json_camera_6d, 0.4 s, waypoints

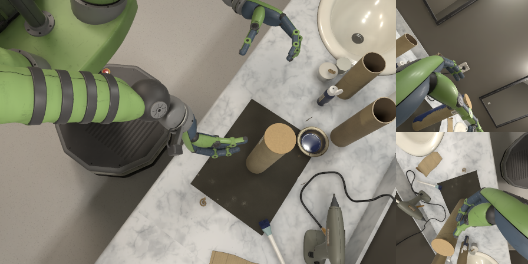R 90 25 717, 95 10 31, -32 42 85, 20, tips 15 24 147, 23 58 144, 7 59 144. L 159 -186 721, -9 93 -37, -100 -9 2, 94, tips 15 14 145, 23 -95 144, 6 -96 144. Camera 994, 0 -28 -96
{"right": {"position": [0.090, 0.025, 0.717], "rotation": [0.047, 0.900, -0.433, -0.323, 0.423, 0.846], "gripper": 0.020, "thumb": [0.015, 0.024, 0.147], "index": [0.023, 0.058, 0.144], "middle": [0.007, 0.059, 0.144]}, "left": {"position": [0.159, -0.186, 0.721], "rotation": [0.015, -0.367, -0.930, -0.996, -0.089, 0.020], "gripper": 0.094, "thumb": [0.015, 0.014, 0.145], "index": [0.023, -0.095, 0.144], "middle": [0.006, -0.096, 0.144]}}

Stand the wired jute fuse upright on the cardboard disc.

{"right": {"position": [0.031, 0.076, 0.787], "rotation": [0.132, 0.631, -0.764, -0.259, 0.766, 0.588], "gripper": 0.022, "thumb": [0.015, 0.021, 0.147], "index": [0.023, 0.061, 0.144], "middle": [0.006, 0.060, 0.144]}, "left": {"position": [0.159, -0.186, 0.721], "rotation": [0.014, -0.366, -0.931, -0.996, -0.089, 0.020], "gripper": 0.095, "thumb": [0.015, 0.015, 0.145], "index": [0.023, -0.095, 0.144], "middle": [0.006, -0.095, 0.144]}}
